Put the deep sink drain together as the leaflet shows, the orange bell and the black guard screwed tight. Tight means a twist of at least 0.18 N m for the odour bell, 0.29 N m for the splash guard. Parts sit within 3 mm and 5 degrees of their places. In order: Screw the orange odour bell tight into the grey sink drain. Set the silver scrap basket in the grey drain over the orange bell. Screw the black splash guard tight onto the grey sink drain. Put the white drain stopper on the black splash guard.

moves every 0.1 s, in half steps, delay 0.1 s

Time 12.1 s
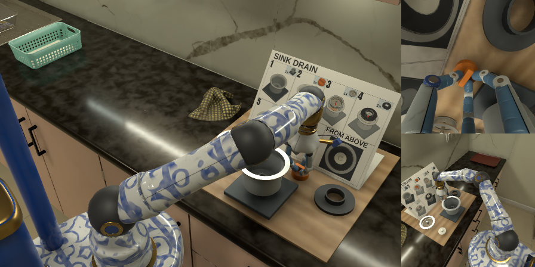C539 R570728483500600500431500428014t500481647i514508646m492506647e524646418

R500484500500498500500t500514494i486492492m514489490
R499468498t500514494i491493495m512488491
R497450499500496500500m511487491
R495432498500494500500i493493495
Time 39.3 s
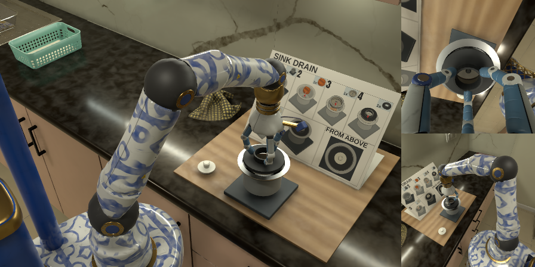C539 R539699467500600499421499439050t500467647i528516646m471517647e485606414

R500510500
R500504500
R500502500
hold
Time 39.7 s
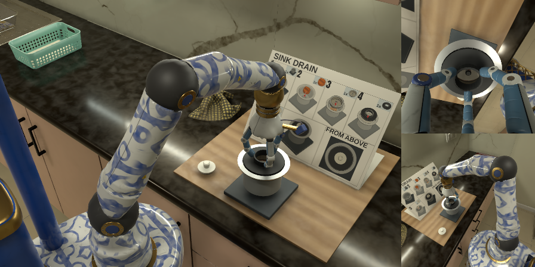C539 R540700467500600499421500439050t500467646i528517646m471517646e486606414

hold
R501504502500514500500t500524490i470483485m530482484
R501504502500534500500t500528487i466481481m535480480
R500502500500562500500t500528487i465481480m535479479
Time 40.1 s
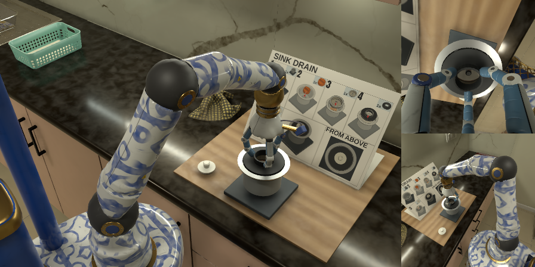C539 R540700467500600500416500445050t500468646i529516646m472517646e486606414

R500502500500586500500m534478480
R500502500500598500500
R500502500501604502500
R500502500501606502500
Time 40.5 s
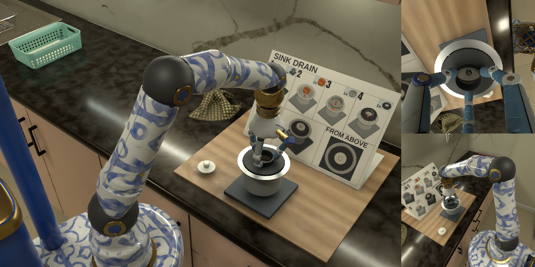C539 R540700466500600500400500507049t500468646i529516646m472518646e485606416

R500502500500606500500
R500502500500608500500
R500502500501608502500
R500502500501606502500
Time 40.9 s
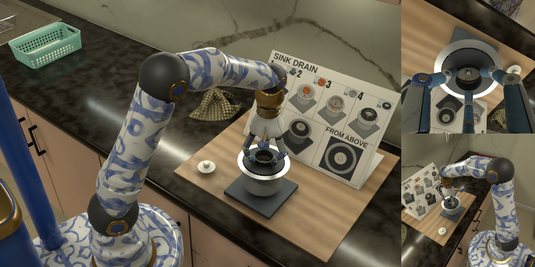C539 R540701466499600500437499577049t500468646i529516646m472518646e483605419

R500502500500608500500
R500502500500608500500i464481480m534476480
R501502502502606499500
R501502502502606499500
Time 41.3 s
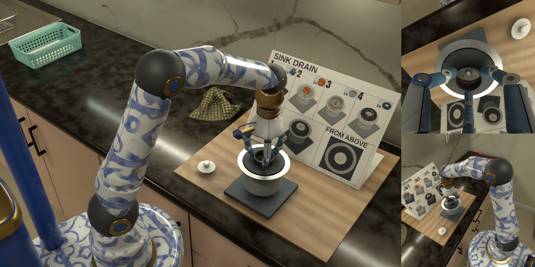C539 R540701466499600500513500599049t500468646i528517646m472518646e481605421

R500502500501606502500
R500502500501606502500
R500502500502608499500
R500502500502606499500
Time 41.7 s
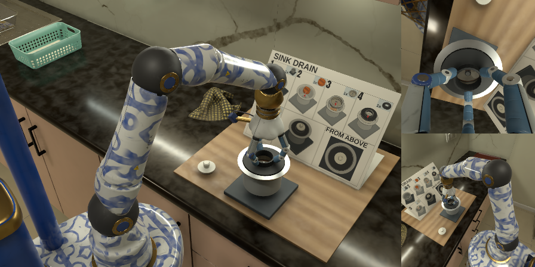C539 R539701466500600501581500559049t500468646i528517646m471517646e479605423

R500502500501606502500
R500502500501606502500
R500502500500606500500
R500502500502608499500
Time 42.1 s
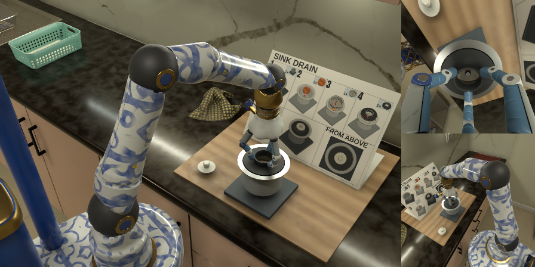C539 R539701467500600501598500482049t500468646i528517646m471517646e477605425

R500502500502606499500
R500502500500606500500
R500502500501606502500
R500502500502604499500
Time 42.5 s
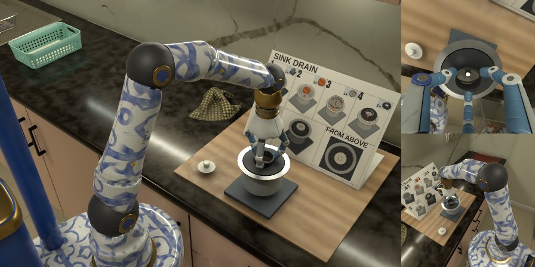C539 R540701467501600500555500416049t500468646i528517646m471517646e475605428

R500502500502606499500
R498502501500606500500
R498502501500606500500
R500502500502600499500
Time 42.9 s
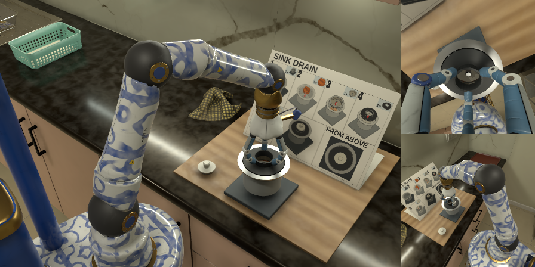C539 R540701467501600500477500403049t500468646i528517646m471517646e474605431

R500502500500592500500t500521492i472485487m527482487
R498502501500570500500t500507498i490495497m510493497
R498502501500546500500t500499500i500500501m500500501
R498502501500522500500t500499500i501501500m499500500
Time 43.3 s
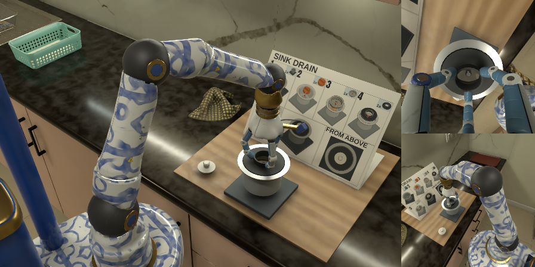C539 R540701466500600499425500434051t500467646i529517646m471517646e473606433

R501504502500506500500t500499500i501501500m498501500
Rt500499500i501501500
Rt500495500i504503500m495502500
Rt500494501i505503500
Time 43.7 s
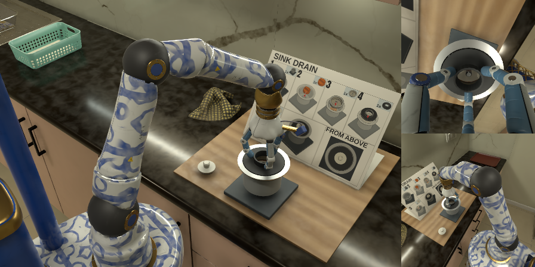C539 R540702467500600499421500439056t500465646i531518647m469519647e473606434

Rt500496501i504502500
R500498500500498500500i501501500
R500498500500484500500
R499500498500466500500
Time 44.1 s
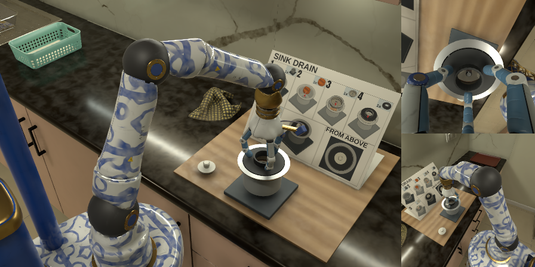C539 R540701467500600499423500437065t500460647i535520647m465520647e473606434

R499500498500440500500
R500500500500416500500
R500500500500402500500
R500498500500396500500
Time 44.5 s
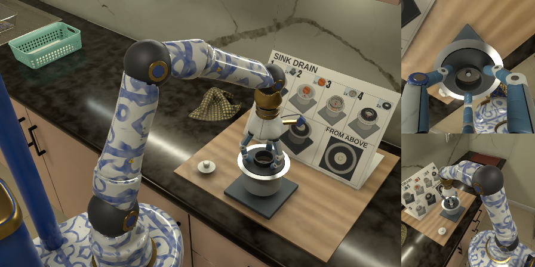C539 R540702467500600500464500407065t500460647i535521647m465520647e474606432

R500498500500394500500
R500500500500396500500
R500500500498394501500
R499498498498394501500
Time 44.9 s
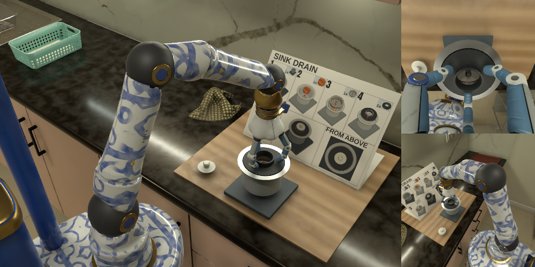C539 R540702467500600500543500410065t500460647i535521647m465520647e475605429

R499500498500394500500
R502500499500394500500
R500500500500396500500
R500500500500396500500
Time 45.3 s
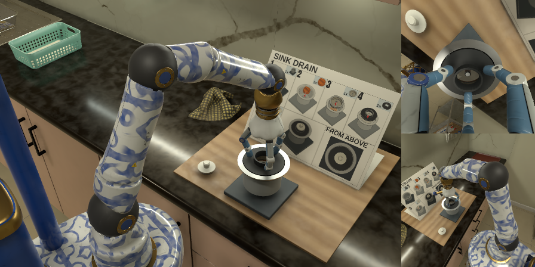C539 R540701467500600500595500470065t500460647i535521647m465520647e477605427

R500498500500394500500
R500498500498394501500
R500500500498394501500
R500500500500394500500
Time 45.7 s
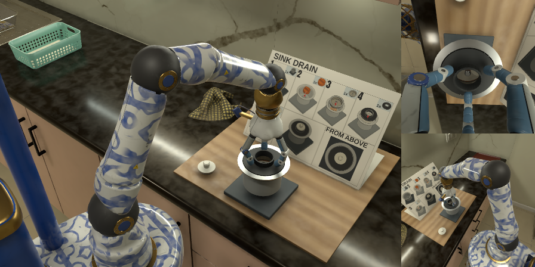C539 R539701467500600500587500549065t500460647i535521647m465520647e478605425

R501500497500394500500
R499500498500396500500
R500500500500398500500
R500500500499406498500t500503500i497498500m502498500
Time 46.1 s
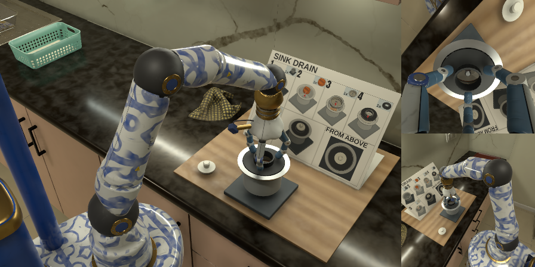C539 R539701466500600501525499597065t500460647i535521647m465520647e480605422

R500500500499430498500t500506500i496497500m504497500
R500498500500456500500i495497500m504497500
R500498500500478500500t500506500i495497500m505498500
Rt500501500i495497500m505498500
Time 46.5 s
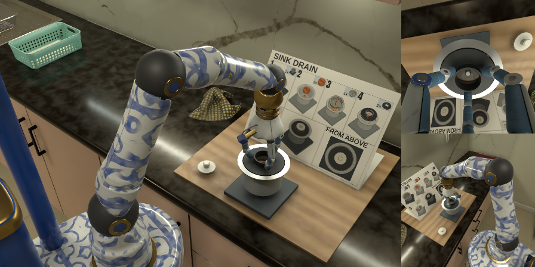C539 R539701466500600501478499598056t500465647i531518647m468518647e481605421

R500500500t500502500i499499500m501500500
Rt500512496i486492495m514492495
R500500500500502500500t500524491i473484487m527484487
R500500500500516500500t500531486i464479478m536479479
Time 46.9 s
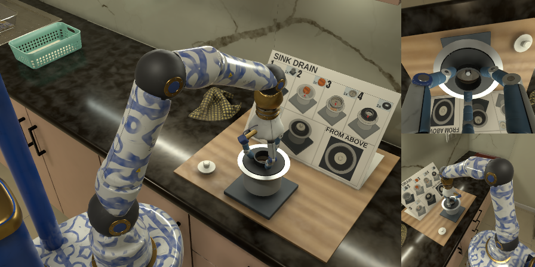C539 R539701466500600501478499598051t500467647i529517647m470517646e481605421

R500500500500534500500i465480479m535480480
R500498500500560500500
R500498500501582502500
R500498500501596502500
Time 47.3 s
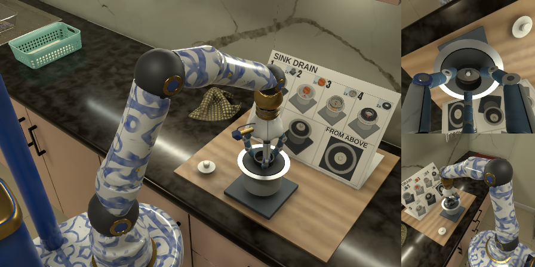C539 R540701466500600500513500599050t500468646i529516646m471517646e480605421

R500498500500602500500
R501498502500602500500
R500498500503604501500
R500498500502604499500
